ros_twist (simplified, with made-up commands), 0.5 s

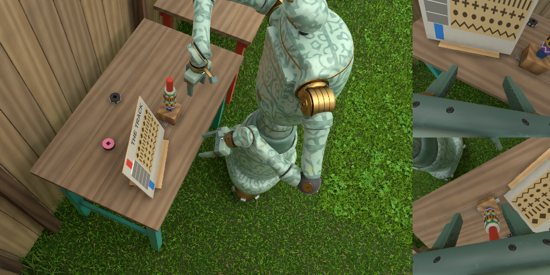R 454 20 1053, 0 1 -100, 73 68 0, 70. L 444 199 884, 75 -24 -62, -31 -95 -1, 80. Base. Camera 668 823 2171, -17 -45 -88, -98 19 9

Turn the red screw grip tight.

finished: true
